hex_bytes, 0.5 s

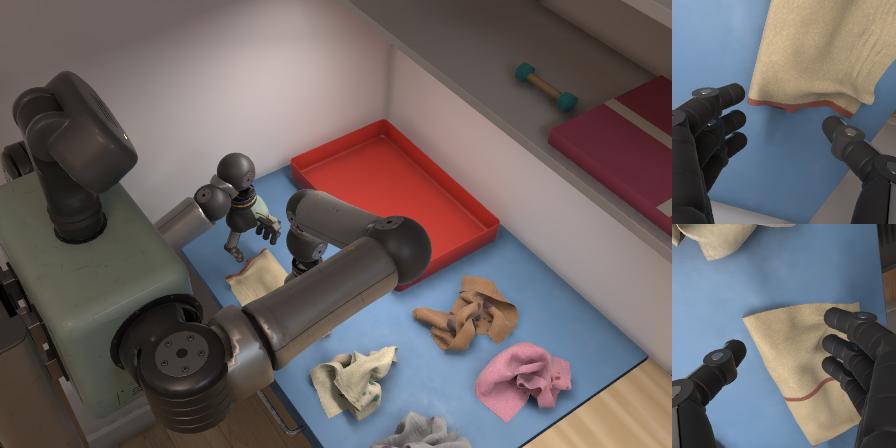R -51 1280 947, -2 100 0, -96 -2 -27, 63, tips 0 -41 145, 23 40 147, 0 39 146, -23 40 147. L -179 1283 1150, 7 100 5, -67 8 -74, 63, tips 0 41 145, 23 -39 147, 0 -39 147, -23 -39 147. Base. Camera 1349, 0 73 69, 100 -1 0

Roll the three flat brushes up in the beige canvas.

8067D48377F98075297EC8008008008008008008008008008008008008037D283B7B87F4B4A7F6800800800800800800800800800800800800800800800
